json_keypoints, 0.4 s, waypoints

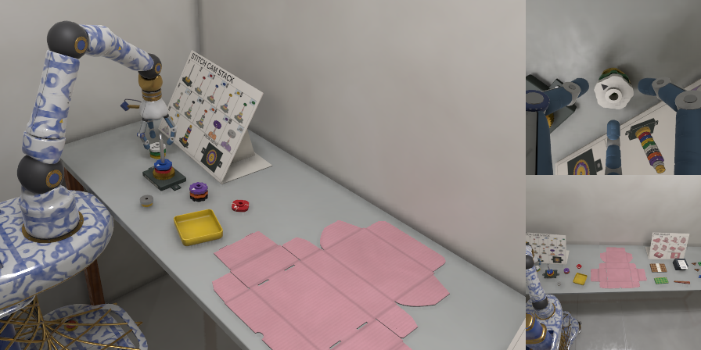R 464 152 837, 0 -1 -100, 95 30 0, 66, tips 0 -41 147, 35 20 147, -35 21 147. Base. Camera -244 -1294 1719, 52 66 -54, 79 -61 2
{"arm": {"points": [464.6, 152.3, 956.9, 423.5, 138.9, 837.0, 505.3, 164.3, 836.7], "thumb": [0.0, -40.7, 146.9], "index": [35.2, 20.4, 146.5], "middle": [-35.5, 20.7, 146.8]}, "base": [0.0, 0.0, 0.000]}

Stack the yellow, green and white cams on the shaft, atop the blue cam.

{"arm": {"points": [465.2, 151.6, 912.9, 424.4, 138.4, 793.0, 506.0, 163.8, 792.9], "thumb": [0.0, -40.9, 146.9], "index": [35.6, 20.3, 146.5], "middle": [-35.4, 20.3, 146.8]}}
